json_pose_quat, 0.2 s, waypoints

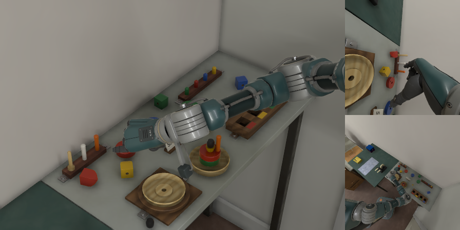R 577 -260 107, 21 -61 -76, 94 34 -1, 72, tips 15 -12 123, 16 105 124, 6 44 74, -10 40 66, -21 39 60. Base. Camera 310 770 1077, 14 -76 -63, -98 -19 2
{"arm": {"position": [0.577, -0.260, 0.107], "rotation": [0.280, 0.539, 0.769, -0.201], "gripper": 0.072, "thumb": [0.015, -0.012, 0.123], "index": [0.016, 0.105, 0.124], "middle": [0.006, 0.044, 0.074], "ring": [-0.010, 0.040, 0.066], "little": [-0.021, 0.039, 0.060]}, "base": [0.000, 0.000, 0.000]}

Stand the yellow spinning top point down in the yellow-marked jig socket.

{"arm": {"position": [0.577, -0.261, 0.102], "gripper": 0.069, "thumb": [0.015, -0.008, 0.124], "index": [0.016, 0.102, 0.125], "little": [-0.022, 0.039, 0.061]}}
